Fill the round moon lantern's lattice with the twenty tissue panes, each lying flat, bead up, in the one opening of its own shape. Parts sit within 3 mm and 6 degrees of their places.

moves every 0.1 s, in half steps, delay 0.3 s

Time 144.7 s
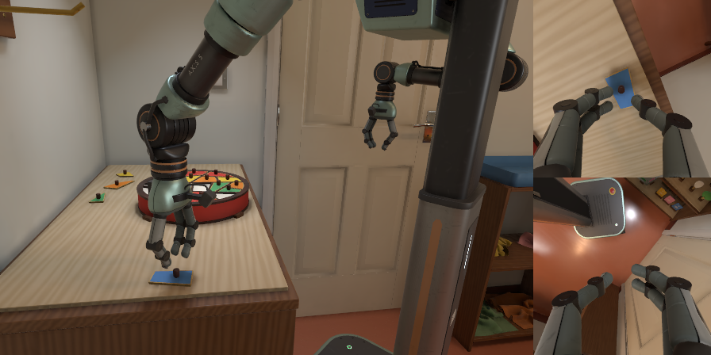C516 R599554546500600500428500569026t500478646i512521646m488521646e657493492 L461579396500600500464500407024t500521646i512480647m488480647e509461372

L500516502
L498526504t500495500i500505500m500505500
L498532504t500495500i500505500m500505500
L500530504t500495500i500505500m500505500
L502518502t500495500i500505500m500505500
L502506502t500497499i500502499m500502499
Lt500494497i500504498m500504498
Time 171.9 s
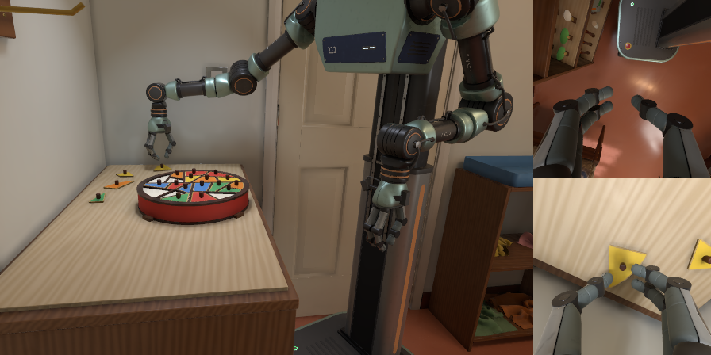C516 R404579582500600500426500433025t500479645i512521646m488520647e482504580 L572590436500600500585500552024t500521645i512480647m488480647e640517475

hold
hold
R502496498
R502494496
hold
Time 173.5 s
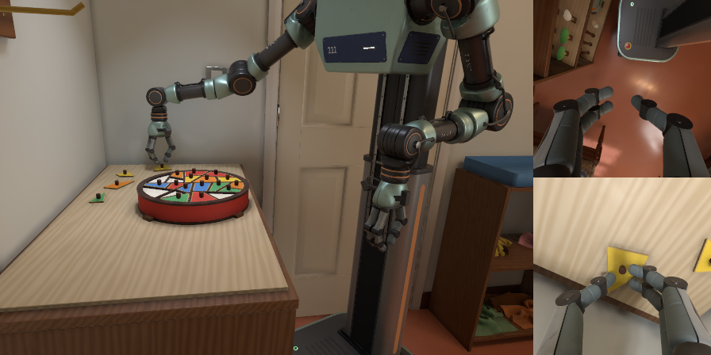C516 R404584582500600500425500433016t500483645i512516646m488516647e480504576 L572590436500600500585500552024t500521645i512480647m488480647e640517475

Rt500504499i500497499m500497499
Rt500506498i500496498m500496498
Rt500503499i500497499m500497499
hold
R502494500t500501500
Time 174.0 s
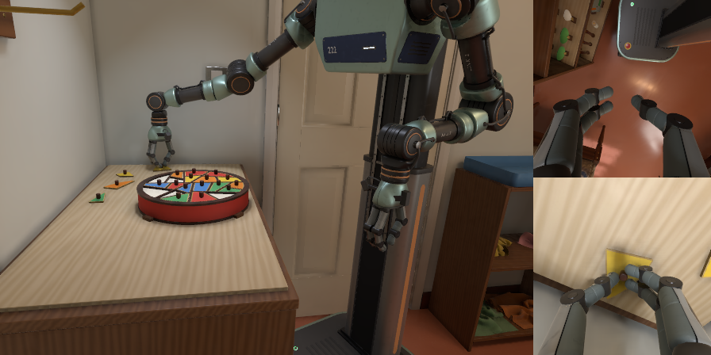C516 R404586582500600500425500433006t500489645i512511646m488511646e479504575 L572590436500600500585500552024t500521645i512480647m488480647e640517475

R502486500
R504472496t500502499i500498500m500498500
R507448477500496500500t500503499
R515428452500492500500i500497499m500497499
R523422419500486500500t500503499
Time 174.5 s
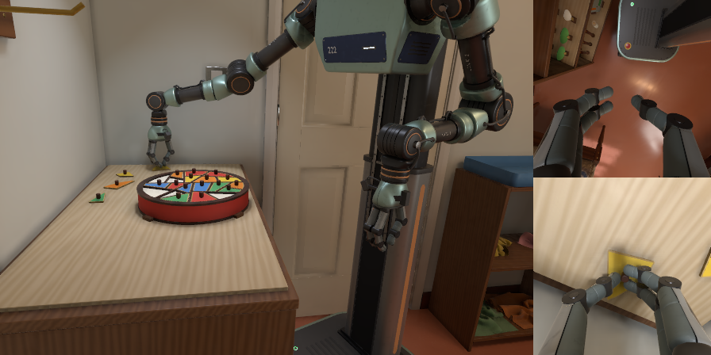C516 R404585582500600500425500434003t500490645i512510646m488509646e480504577 L572590436500600500585500552024t500521645i512480647m488480647e640517475

R530428392500482500500t500504499i500497499m500497499
R532448374498480500500t500504498i500497499m500497499
R531470368498478500500t500504498i500496499
R533488367500478498500
R532494370500478498500t500503499i500497499
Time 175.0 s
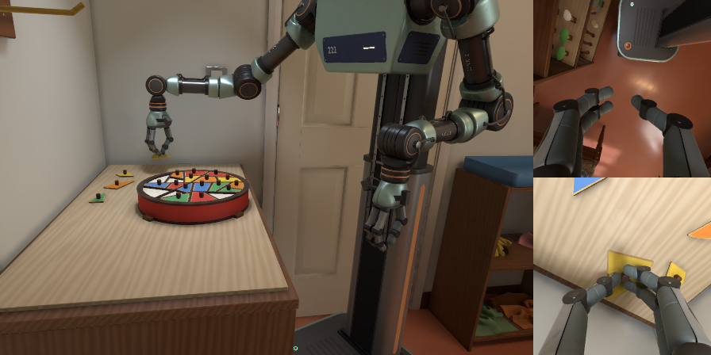C516 R409567560499600500434500425000t500491645i512509646m488508646e487510578 L572590436500600500585500552024t500521645i512480647m488480647e640517475

R534498369500478500500
R534498369500478500500t500502499
R535498367500478500500i500498499
R531496368498478500500t500502500m500499500
R534498371500478500500
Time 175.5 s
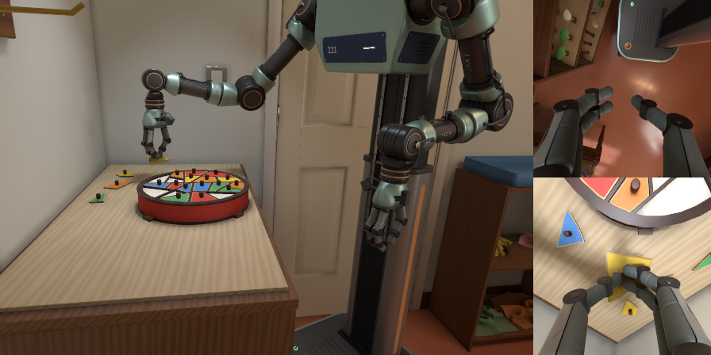C516 R417566527500600500450500413000t500491644i512509646m488508646e490518557 L572590436500600500585500552024t500521645i512480647m488480647e640517476

R532498372500480500500
R532498374500480500500t500502499
R531498380498480500500t500501500i500498500m500499500
R525498403498482500500i500499500
R518498430500488502500t500500499
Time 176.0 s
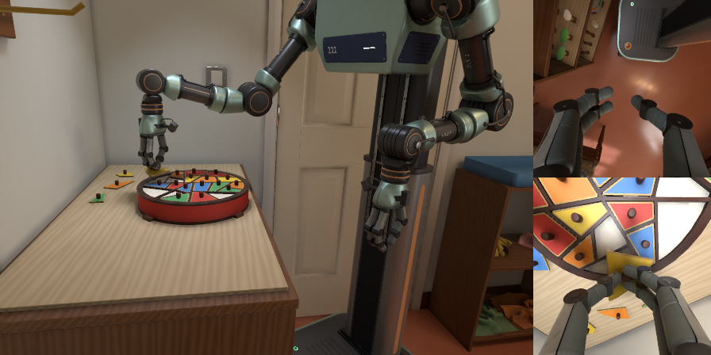C516 R423566497500600500465500406000t500491645i512509646m488508646e493518531 L572590436500600500585500552024t500521645i512480647m488480647e640517476

R512498464500494502500t500500499m500500499
R507496487
R502498500i500499500m500501500
Rt500501500m500499500
Rt500504499i500497499m500498500
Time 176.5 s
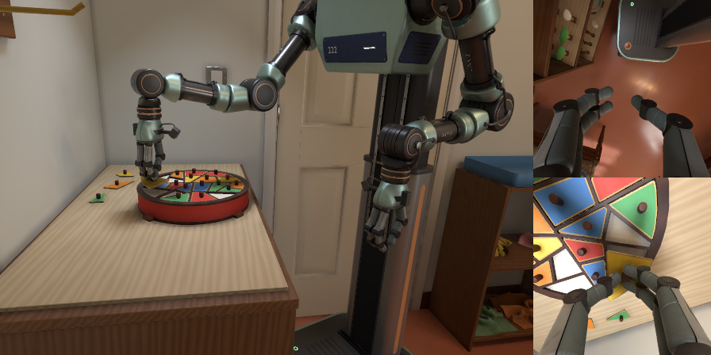C516 R428566478500600500476500403002t500490645i512510647m488508646e496515519 L572590436500600500585500552024t500521645i512480647m488480647e640516476

hold
Rt500502500
Ri500498499m500499500
R502498504t500501500
R503500506t500500499i500499500
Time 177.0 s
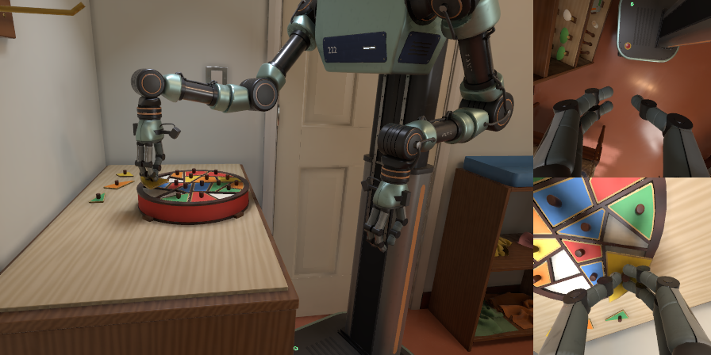C516 R428566477500600500476500403000t500491645i512509647m488508646e496515519 L572590436500600500585500552024t500521645i512480647m488480647e640517476

R501500506m500500499
hold
hold
Rt500501500
R504502502t500502500i500498499m500498500
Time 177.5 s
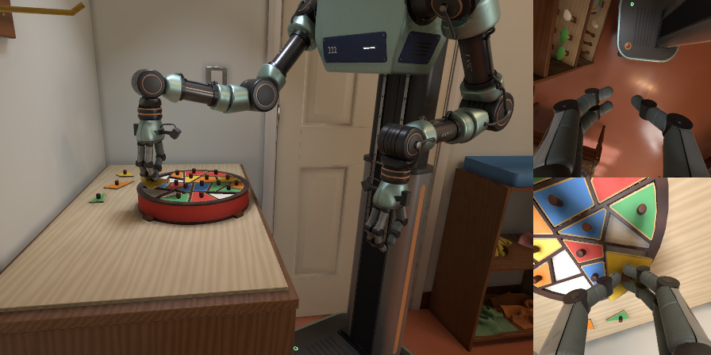C516 R428566478500600500476500403002t500490645i512509647m488508646e496515520 L572590436500600500585500552024t500521645i512480647m488480647e640517476

R506512503500498500500t500503500
R509522505
R506528503t500501499m500499500
R502526502i500499500
R502520502
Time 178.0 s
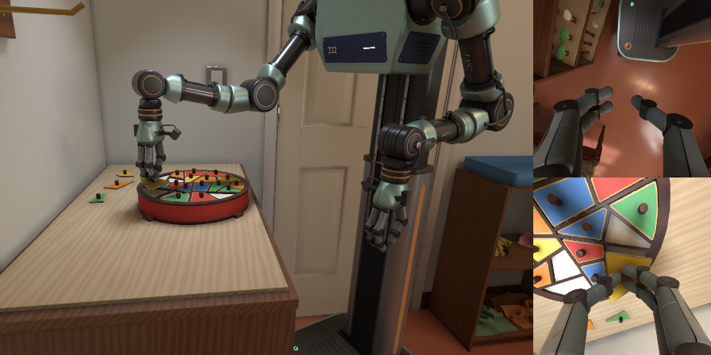C516 R428568478500600500477500403000t500491645i512509647m488508646e496516520 L572590436500600500585500552024t500521645i512480647m488480647e640517476

R502510502t500501500m500499500
Rm500501500
R502502502i500499499
Rt500501500
hold
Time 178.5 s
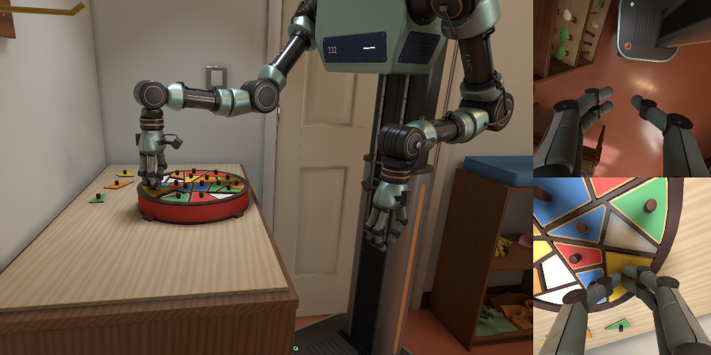C516 R429573479500600500477500403001t500490645i512509647m488508646e497516521 L572590436500600500585500552024t500521645i512480647m488480647e640517476

Rt500499500i500500499
R500496502t500496500i500504500m500504500
Rt500491500i500509500m500509500
R502494500t500489500i500510500m500511500
R502490502i500508500
R502482502
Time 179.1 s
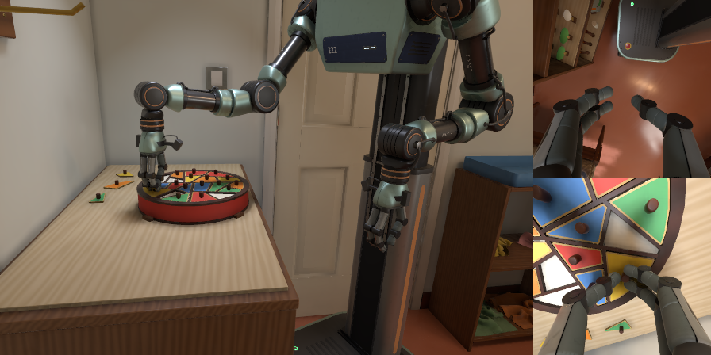C516 R429574479500600500477500403009t500487645i512513646m488512646e497516521 L572590436500600500585500552024t500521645i512480647m488480647e640517476

R503472512
R507460529500504500500
R510458555500508500500
R516470585500512500500
R518488609500516498500
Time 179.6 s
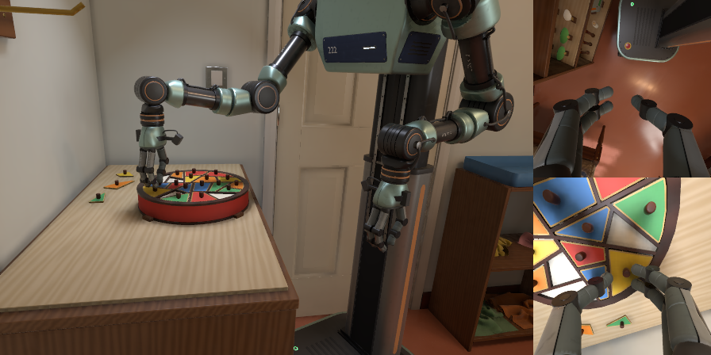C516 R429568481500600500476500403025t500478645i512521646m488520646e497517522 L572590436500600500585500552024t500521645i512480647m488480647e640517476

R520496625500518498500
R520498623500518500500
R520500625502518500500
R520502623502518498500
R520508623500518498500
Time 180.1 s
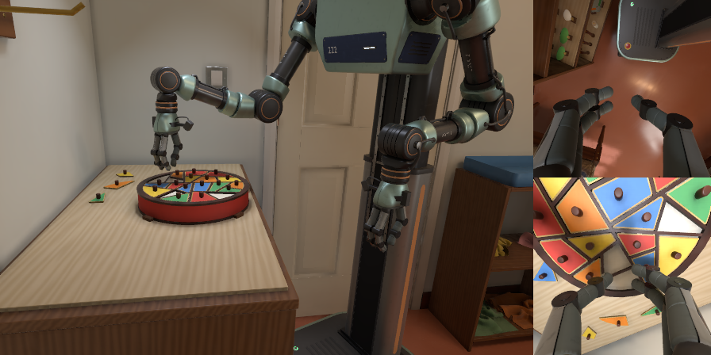C516 R434565508500600499463499407025t500478645i512521646m488520646e502526545 L572590436500600500585500552024t500521645i512480647m488480647e640517475

R522524622500518500500
R522546620500518500500
R520558610500516500500
R516554587500512500500
R510540557500508500500
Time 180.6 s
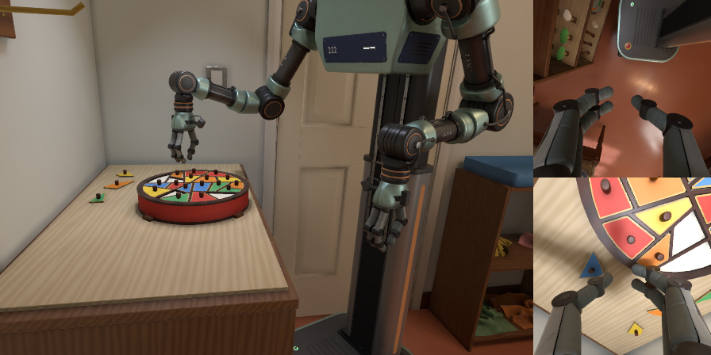C516 R439570539500600500449500414025t500478645i512521646m488520646e506523579 L572590436500600500585500552024t500521645i512480647m488480647e640517475

R505520528
R503506508500502500500
R502500500
hold
hold
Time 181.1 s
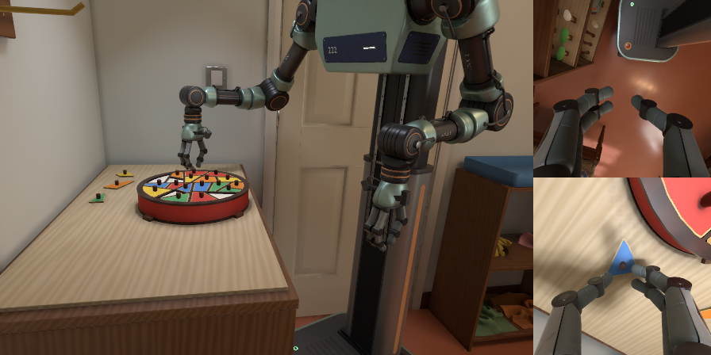C516 R441579552500600499443500418025t500478645i512521646m488520646e510518592 L572590436500600500585500552024t500521645i512480647m488480647e640517475

hold
hold
R502498498
R502498496
hold
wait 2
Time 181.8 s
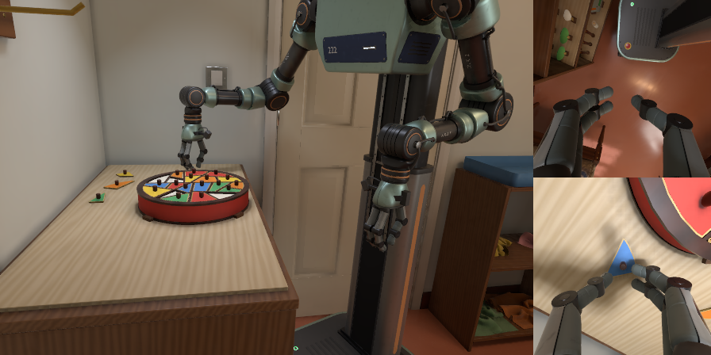C516 R441579552500600499443500418025t500478645i512521646m488520646e510518591 L572590436500600500585500552024t500521645i512480647m488480647e640517475

R502510498t500505500i500495500m500495500
R504522498
R504530498t500505500
R502532498t500505500i500495500m500495500
R502522498t500505500i500495500m500495500
R502510500t500505500i500495500m500495500
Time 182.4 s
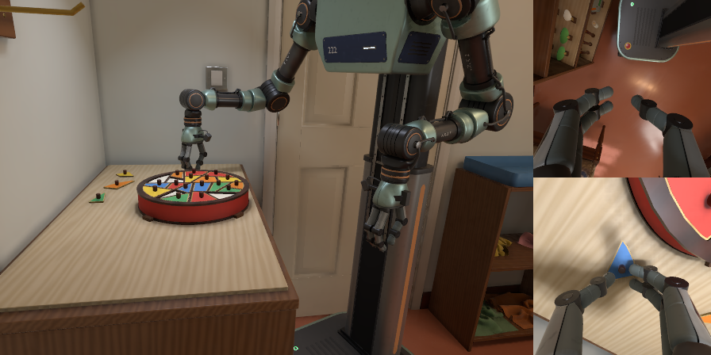C516 R441583552500600500443500418017t500483645i512517646m488516646e511520589 L572590436500600500585500552024t500521645i512480647m488480647e640517475

Rt500501500i500499500m500499500
R502500500t500504499i500497499m500497499
Rt500505498i500496499m500496499
Rt500503499i500498499m500498499
Ri500497499
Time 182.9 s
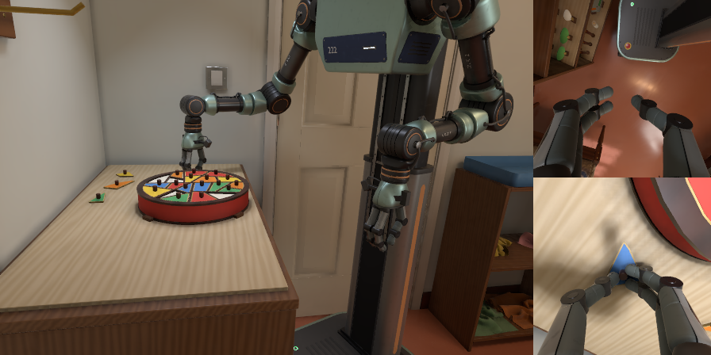C516 R441586551500600500443500418006t500489645i512512646m488511646e511521588 L572590436500600500585500552024t500521645i512480647m488480647e640517475

R502496498t500501500m500499500
R502486498t500502499
R508472497500498500500t500503499i500497499m500498500
R525450489500490500500
R548430479502482500500
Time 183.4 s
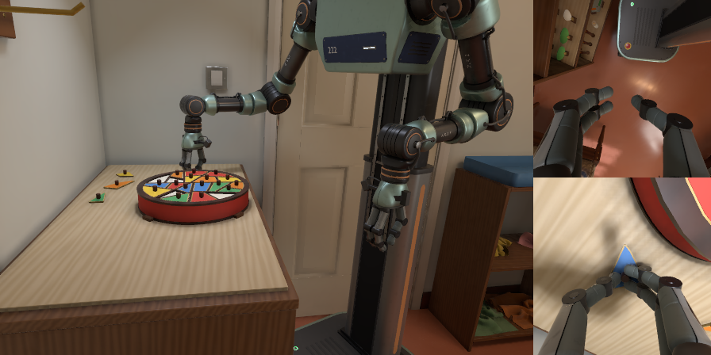C516 R441585551500600500443500418003t500490645i512511646m488509646e511521588 L572590436500600500585500552024t500521645i512480647m488480647e640517475

R578418461500470500500
R603420450500460500500t500503499m500498499
R613440445500456500500t500504499i500497499m500497499
R607462446500456500500i500496499
R578484461500468498500t500504498
